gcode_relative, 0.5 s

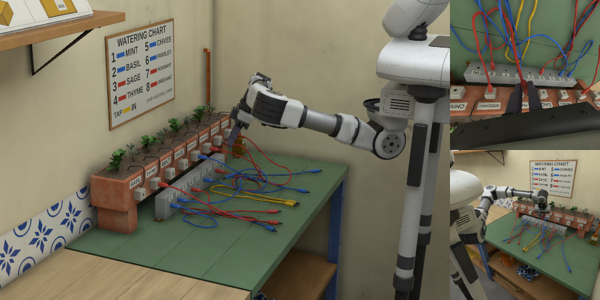R 776 -94 193, 38 21 -90, -44 90 2, 13. Base. Camera -127 1947 928, 39 -86 -33, -91 -41 1

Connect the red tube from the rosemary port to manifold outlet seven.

G91 G1 X30.3 Y-20.4 Z-117.6 A-2.8 B6.0 C-21.7 S0.3
